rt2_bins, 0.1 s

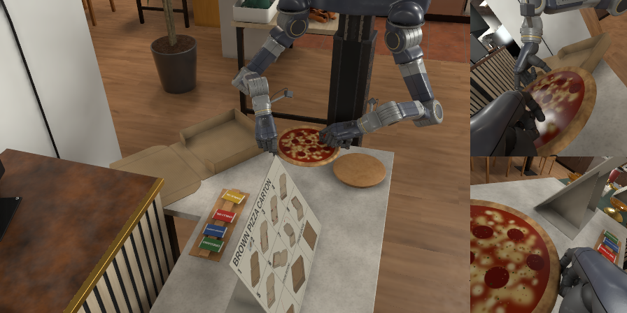R 516 -112 81, -8 20 -98, 92 40 1, 29, tips 16 16 107, 16 77 107, 6 43 74, -10 40 66, -21 39 60. L 433 69 92, 2 -33 -94, -36 88 -31, 30, tips 15 -16 107, 16 -78 107, 6 -44 74, -10 -40 66, -21 -39 59. Base. Camera 1775 379 1121, -70 -36 -62, -42 90 -5

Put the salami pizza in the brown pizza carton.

0 129 110 128 128 128 128 181 128 128 128 128 128 128 128 128 128 128 128 128 128 128 128 129 110 128 128 128 129 215 129 128 128 128 128 128 128 128 128 128 128 128 128 128 128 128 128 128
